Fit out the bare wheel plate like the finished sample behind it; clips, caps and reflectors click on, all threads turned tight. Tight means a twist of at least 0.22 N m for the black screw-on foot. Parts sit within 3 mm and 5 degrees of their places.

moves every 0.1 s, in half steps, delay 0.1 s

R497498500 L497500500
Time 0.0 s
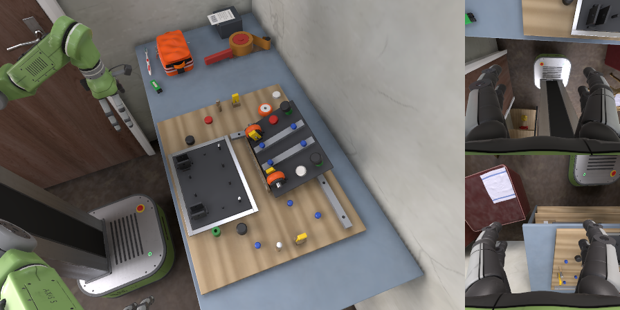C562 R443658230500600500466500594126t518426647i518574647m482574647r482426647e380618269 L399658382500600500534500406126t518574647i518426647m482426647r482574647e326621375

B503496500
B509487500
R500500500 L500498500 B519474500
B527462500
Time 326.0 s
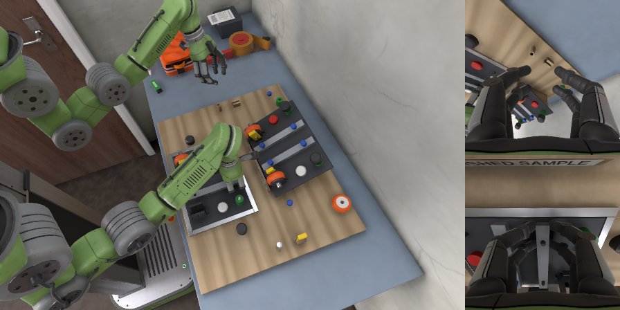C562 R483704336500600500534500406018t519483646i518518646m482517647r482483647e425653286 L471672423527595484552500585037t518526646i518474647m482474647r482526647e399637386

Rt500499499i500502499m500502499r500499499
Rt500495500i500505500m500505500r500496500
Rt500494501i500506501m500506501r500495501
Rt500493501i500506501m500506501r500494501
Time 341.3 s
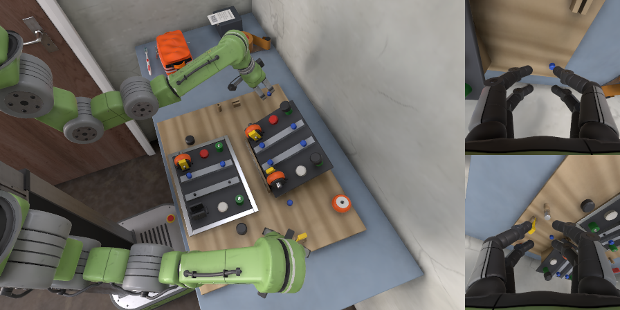C562 R516674276515595527413500549031t519476646i518524647m482523646r482477647e440654264 L515687420537591519456499590032t518524646i518476646m482476647r482524647e421644380

L539542550499518498500
L526534531502508499500
L510524512502502499500
L501508502
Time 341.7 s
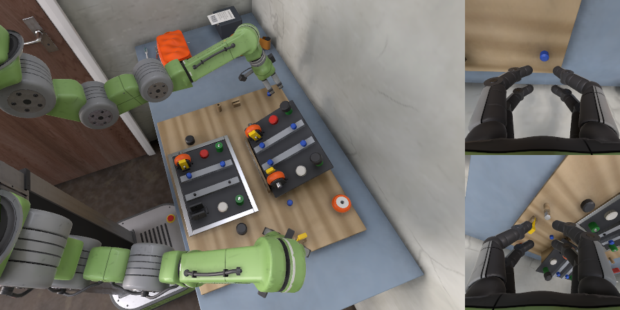C562 R516674277515595527413500549031t519476646i518524647m482523646r482477647e440654264 L524695432538591513468500595032t518524646i518476646m482476647r482524647e430639389

hold
hold
hold
hold
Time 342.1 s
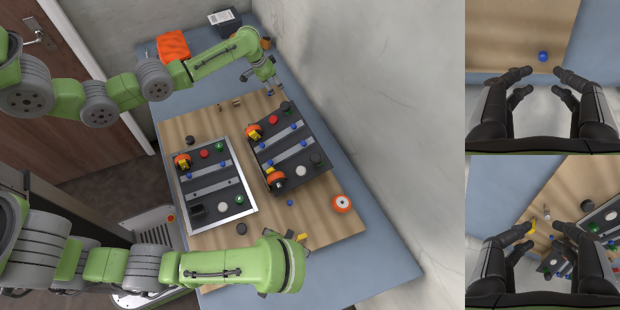C562 R516674276515595527413500549031t519476646i518524647m482523646r482477647e440654264 L525696432539591513468500595032t518524646i518476646m482476647r482524647e431639390

hold
L497516500t500499500i500501500m500501500r500499500
L496534498t500496499i500505499m500506499r500494499e504500502
Re503498500 L494540499t500498500i500501500m500502500r500498500e504504502
Re503496500 L497530500t500499500i500502500m500503500r500498500e504506502
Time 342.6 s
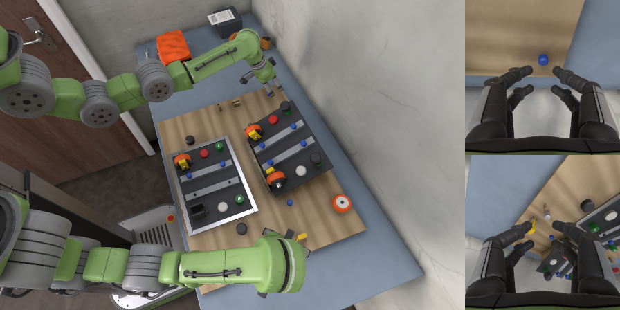C562 R516674276515595527413500549031t519476646i518524647m482523646r482477647e440654264 L525700432539591513468500595029t518523646i518477646m482478646r482523646e431640390

L497518500t500495499i500508498m500508498r500492498
L497502500500500500500t500500501i500500501m500501500r500499500
L496500498t500496499i500505499m500506498r500494498
Lt500493498i500508497m500509497r500491497
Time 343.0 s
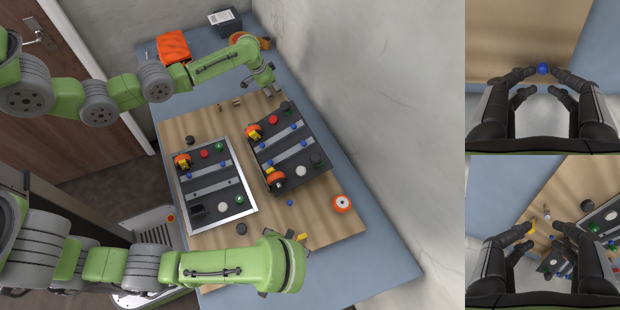C562 R516674276515595527413500549031t519476646i518524647m482523646r482477647e440653264 L524704432539591513468500595022t518519646i518482646m482483646r482517646e431641390

Lt500491497i500513496m500513496r500488496
Li500508498m500508498r500492498
Lt500497499i500504499m500501500r500499500
Lt500495499i500506499m500500501r500499501
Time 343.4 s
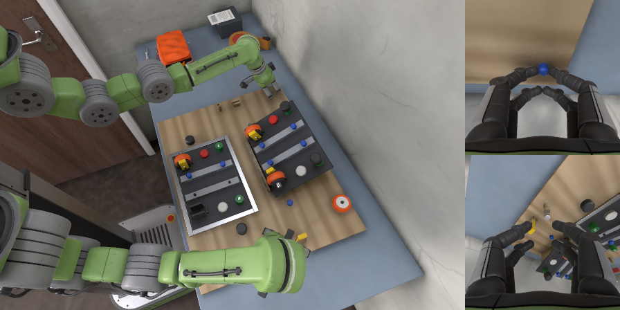C562 R516674276515595527413500549031t519476646i518524647m482523646r482477647e440653264 L524704432538591513468500595014t518516645i518486645m482493643r482508643e431641390

Lt500494499i500507498m500501500
Li500508498m500502500r500498500
L497490500t500493498i500509497m500504499r500497499
L497480500i500510497r500496499
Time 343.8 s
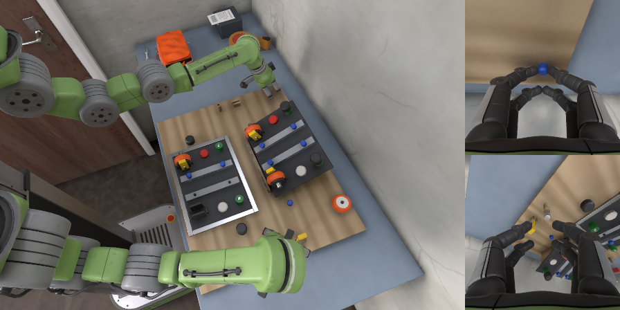C562 R516674276515595527413500549031t519476646i518524647m482523646r482477647e440653264 L524704432538591513468500595014t518515646i518486645m482493643r482508644e431641390

L499466498t500492497i500511496m500504498
L499460498m500504498r500495498
L497470500i500512496m500505498
L497486500t500491497r500495498
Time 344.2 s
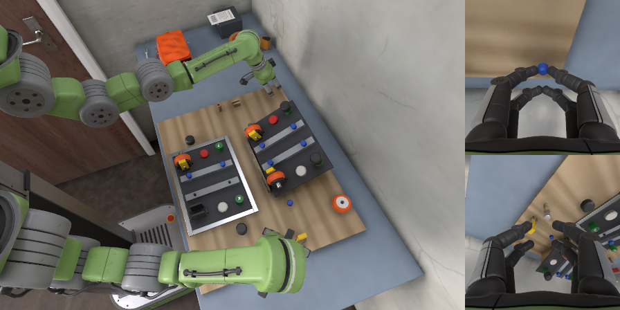C562 R516674276515595527413500549031t519476646i518524647m482523646r482477647e440653264 L524698432539591513468500595013t518515646i518486646m482494643r482507644e430638390

hold
Li500513495m500506498r500494498
L496492495
L488462476500502500500i500514494m500506497r500494497
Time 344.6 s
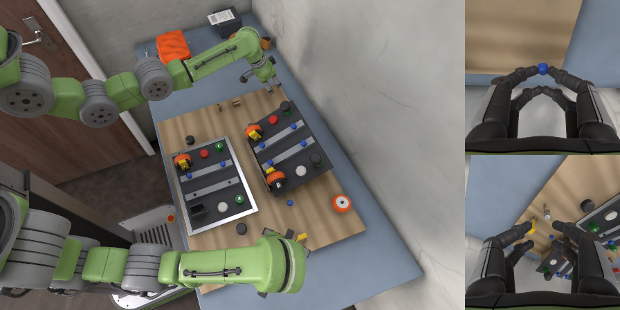C562 R516674276515595527413500549031t519476646i518524647m482523646r482477647e440653264 L524697432538591513468500595013t518515646i518486646m482494644r482507644e430638389

L477430451500504500500t500490496m500507497r500493497
L466424424500506500500i500515494r500492496
L459436407500508500500t500489496m500508496
L455454397498510501500
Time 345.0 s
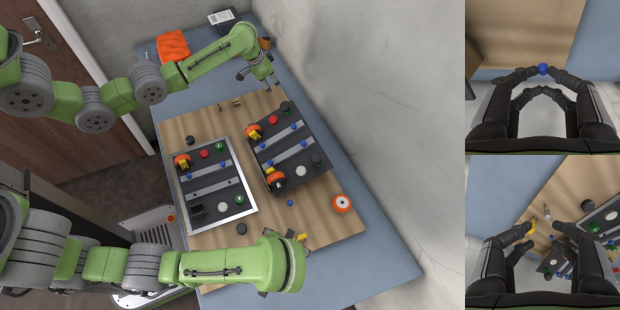C562 R516674276515595527413500549031t519476646i518524647m482523646r482477647e439653264 L521686423539591512470500596013t518515646i518486646m482494644r482506644e426639384

L456464394498510501500
L454474392498510501500i500516493
L454480392498508501500
L453486391498508501500
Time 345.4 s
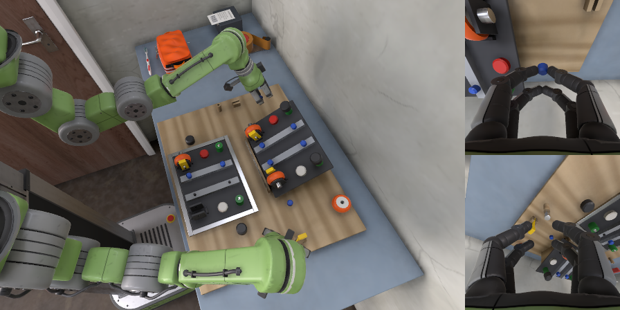C562 R516674276515595527413500549031t519476646i518524647m482523646r482477647e440653264 L511678400540591510477500597013t518514646i518486646m482494643r482506644e413643371

L453492388498508501500
L453498388498510501500
L453502388498510501500
L452508389498508501500
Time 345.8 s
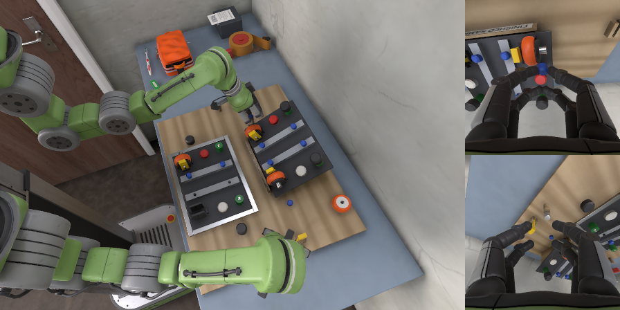C562 R516674276515595527413500549031t519476646i518524647m482523646r482477647e440653264 L503677380541591508482499598012t518514646i518486646m482494643r482506644e405645364

L453516391498508501500
L453522391498508501500
L453530394498508501500
L455540397498508501500
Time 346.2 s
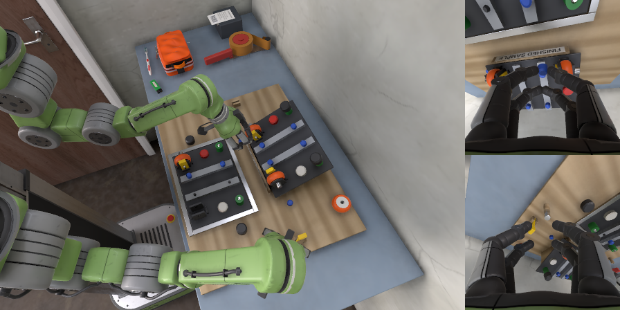C562 R516674276515595527413500549031t519476646i518524647m482523646r482477647e440653264 L492680355541591505488499599012t518514646i518486646m482494643r482506644e393649356

L459548404498508501500
L466552424498508501500
L475550448
L484542472
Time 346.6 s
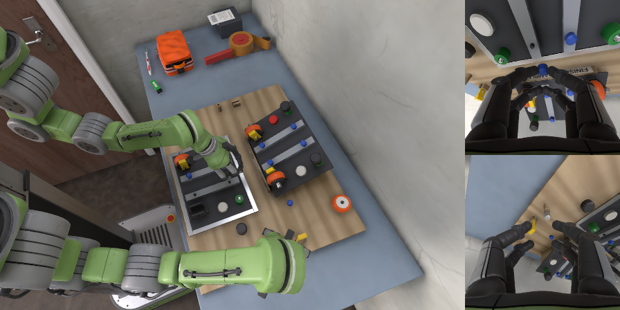C562 R516674276515595527413500549031t519476646i518524647m482523646r482477647e440653264 L486688339541591504493499600012t518514646i518486646m482494643r482506644e388653354

L494530487
L496518498
hold
hold
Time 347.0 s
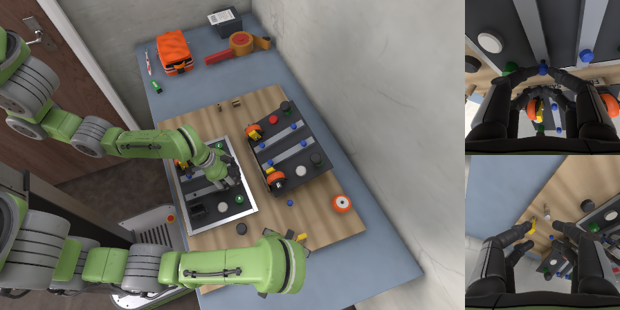C562 R516674276515595527413500549031t519476646i518524647m482523646r482477647e440653264 L484695335541591503494500600012t518514646i518486646m482494643r482506644e386655354

hold
hold
L497502500
L497508500
Re500498500 L496512501e500516500
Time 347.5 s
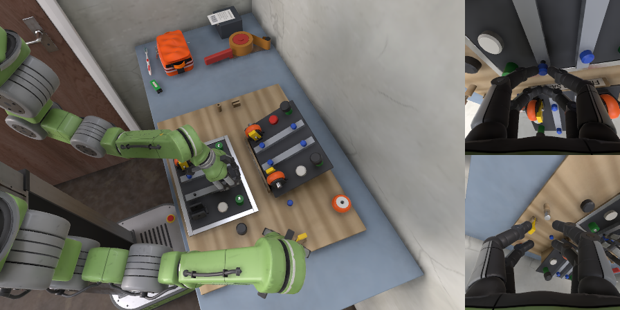C562 R516674276515595527413500549031t519476646i518524647m482523646r482477647e440653264 L484696335541591503494500600012t518514646i518486646m482494643r482506644e386656354

Re500496500 L497514503e503520500
hold
hold
hold
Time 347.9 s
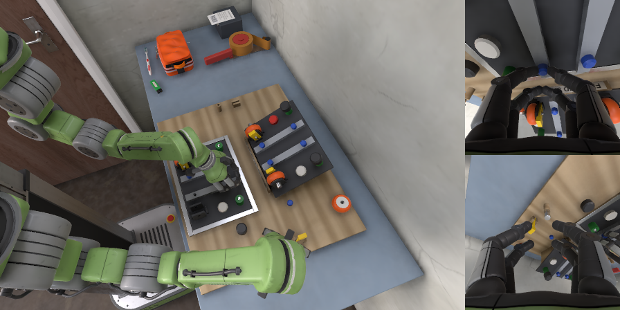C562 R516674276515595527413500549031t519476646i518524647m482523646r482477647e440653264 L483698335540591503494500600012t518514646i518486645m482494643r482506644e386658354

hold
Lt500495498i500508497m500504498r500496498
Lt500499500i500501500m500501500r500499500
Lt500501500i500499500m500499500r500501500
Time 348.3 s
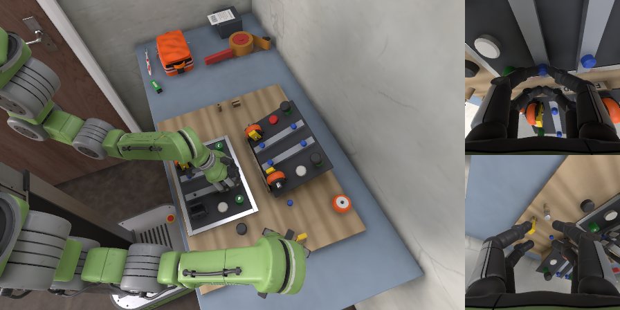C562 R516674276515595527413500549031t519476646i518524647m482523646r482477647e440653264 L483698335540591503494500600013t518514646i518486646m482494644r482507644e386658354

Lt500502500i500499500m500498500r500502500
Lt500502500i500499500m500498500r500502500
Lt500503500i500498500m500497500r500503500
Lt500505500i500494500m500491501r500509501
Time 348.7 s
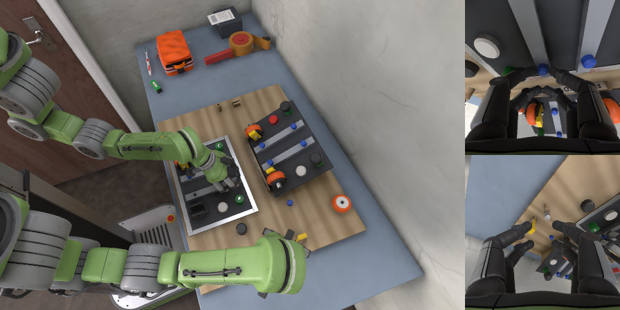C562 R516674276515595527413500549031t519476646i518524647m482523646r482477647e440653264 L484698335540591503494500600017t518517647i518484646m482492644r482509644e386658354

Lt500503500m500490502r500510502
Lt500502500i500497500m500491502r500508502
Lm500494502r500505502
L497488500r500503501
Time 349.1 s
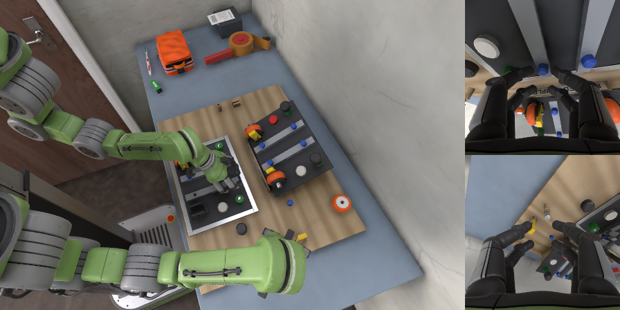C562 R516674276515595527413500549031t519476646i518524647m482523646r482477647e440653264 L484698335541591503494500600026t518521647i518479646m482482646r482518646e386658354

L497470500
L500468500496494511500t500495500i500504501m500505500r500495500
L504482505494482531500r500495500
L508498506492472546500t500495500i500504500m500505500r500495500
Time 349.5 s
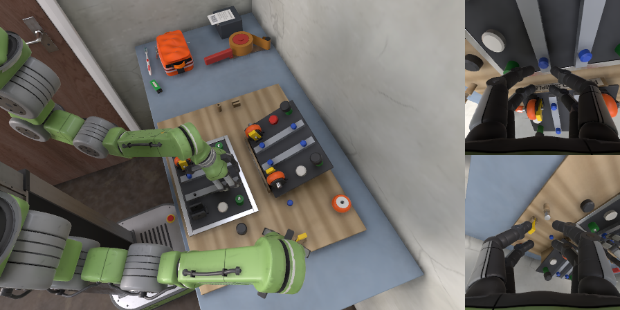C562 R516674276515595527413500549031t519476646i518524647m482523646r482477647e440653264 L484694335532595503488501599020t518517647i518481647m482483647r482517647e392653353

L509504508490468553500t500495500i500506500m500505500r500495500
L505504506490472545500t500495500m500505500r500495500
L501500504493482529500t500495500i500505500m500505500r500495500
L497500503497492513500t500495500i500506500m500505500r500495500
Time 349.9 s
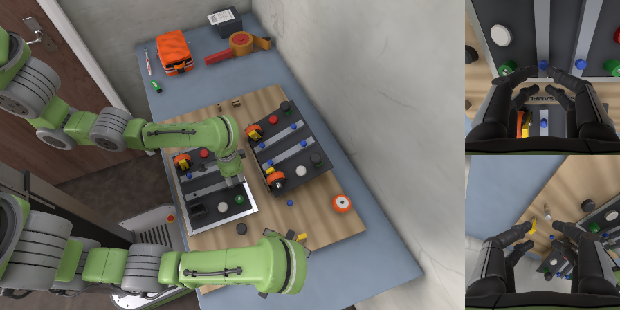C562 R516675276515595527413500549031t519476646i518524647m482523646r482477647e440653264 L485695336503600501471500596010t518512647i518486647m482488647r482512647e406644351

L497502503t500495500i500506500m500505500r500495500
Lt500495500i500506500m500505500r500495500
L498502501500500500500t500496500i500506500m500504500r500495500
L498504501t500489495i500517492m500517492r500483492
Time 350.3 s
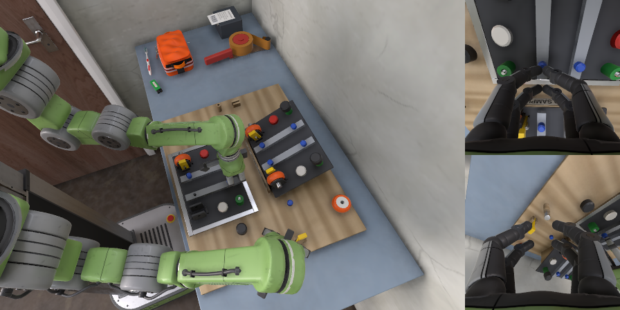C562 R516674276515595527413500549031t519476646i518524647m482523646r482477647e439653264 L484695336500600500469500595000t518506647i518492647m482493647r482507647e409642351

L497508500t500474484i500537474m500538474r500463474
L497512500t500478487i500531480m500531480r500469480
L496518501t500485492i500522488m500522488r500479488
L494524502t500483490i500525485m500525484r500475484
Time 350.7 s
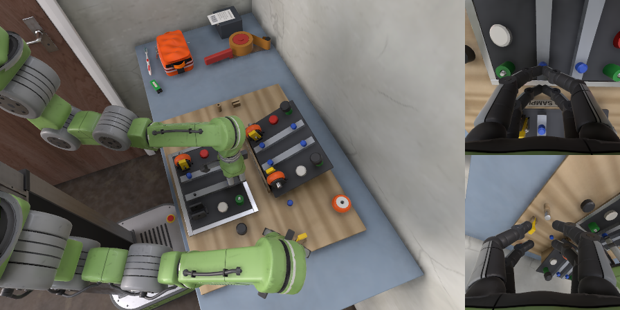C562 R516674276515595527413500549031t519476646i518524647m482523646r482477647e439653264 L485697336500600500469500595000t518504646i518495646m482495646r482505646e409642351

L494534502t500468476i500543463m500544462r500456462
L494538502t500460465i500552444m500552443r500448443
L494538502i500552446r500448444
L494538502t500461467
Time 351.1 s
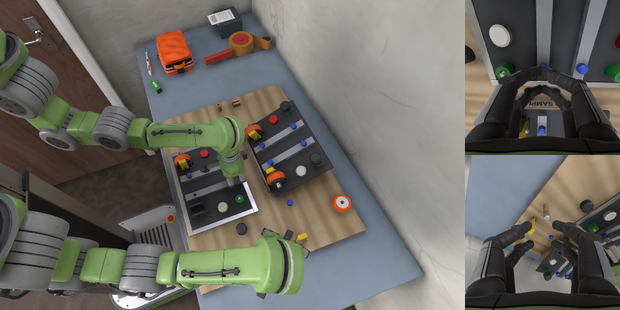C562 R515674276515595527413500549031t519476646i518524647m482523646r482477647e440653264 L485697336501600499469501595000t518503644i518495645m482496646r482504646e409643351

Li500552447m500551444
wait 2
L495522504m500551445
L495506504
L495490504
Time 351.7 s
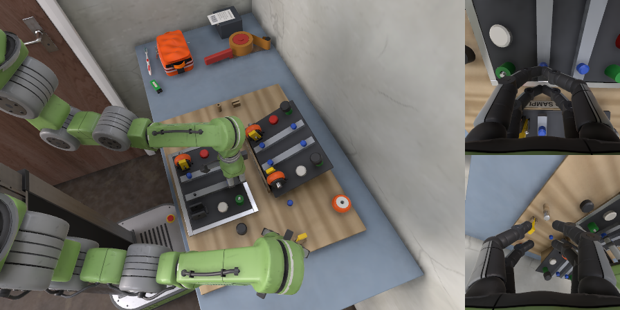C562 R515674276515595527413500549031t519476646i518524647m482523646r482477647e440653264 L485697336500600499469501595000t518503644i518495645m482496646r482504646e410643351

L497478503
L496476501
Li500552446
hold
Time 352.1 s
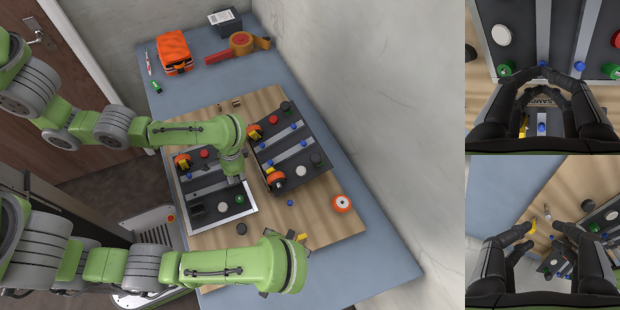C562 R516674276515595527413500549031t519476646i518524647m482523646r482477647e439653264 L484694336500600500469500595000t518503644i518495645m482496646r482504646e409641351

L500500500
hold
Lt500462468i500551447r500449445
Lt500466473i500547455m500547453r500453453
